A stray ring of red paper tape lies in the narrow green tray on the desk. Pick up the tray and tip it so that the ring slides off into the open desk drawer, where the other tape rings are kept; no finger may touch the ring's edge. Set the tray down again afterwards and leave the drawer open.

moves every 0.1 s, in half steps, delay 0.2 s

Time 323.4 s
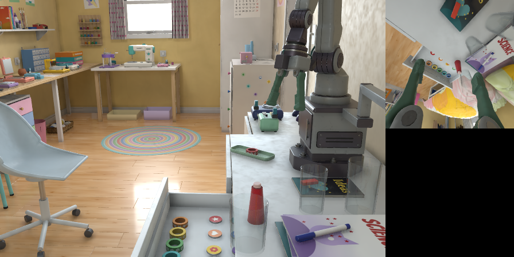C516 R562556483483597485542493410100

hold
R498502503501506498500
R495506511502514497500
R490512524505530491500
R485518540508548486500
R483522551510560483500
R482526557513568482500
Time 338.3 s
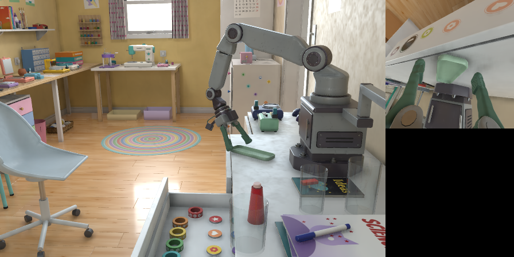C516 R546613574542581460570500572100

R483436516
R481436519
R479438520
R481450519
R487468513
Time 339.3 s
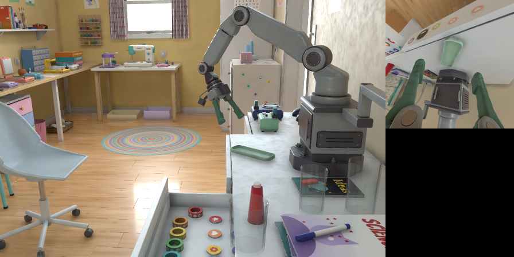C516 R539589581542581460570500572100

hold
hold
hold
hold
hold
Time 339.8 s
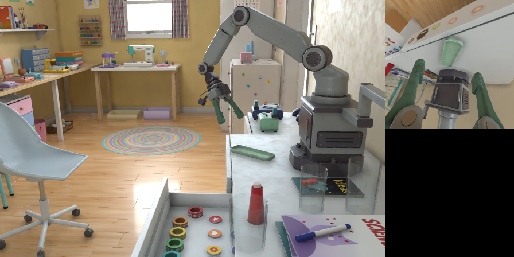C516 R539589581542581460570500572100

hold
hold
hold
hold
hold
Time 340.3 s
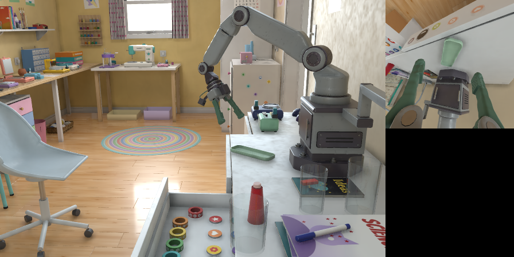C516 R539589581542581460570500572100

done
